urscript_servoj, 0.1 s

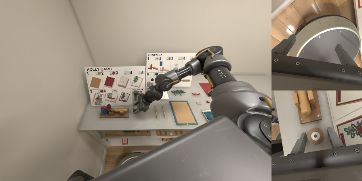R joints 89 44 -123 124 -26 -19 -96, 437 -152 864, 20 51 -84, 94 -35 1, 56. L joints 18 -9 139 44 13 -39 -122, 114 251 378, 12 -23 -97, 36 -89 26, 110. Torso joints 752. Head -22 49. Camera 123 -29 1446, 61 -25 -75, -37 -93 0
servoj([1.5523, 0.7680, -2.1513, 2.1657, -0.4565, -0.3377, -1.6758]) # right
rq_move(125) # right
servoj([0.3065, -0.1524, 2.4200, 0.7726, 0.2351, -0.6764, -2.1372]) # left
rq_move(0) # left
set_torso([0.752])
set_head([-0.3811, 0.8486])

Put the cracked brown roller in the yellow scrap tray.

servoj([1.5519, 0.7678, -2.1511, 2.1647, -0.4563, -0.3370, -1.6763]) # right
rq_move(180) # right
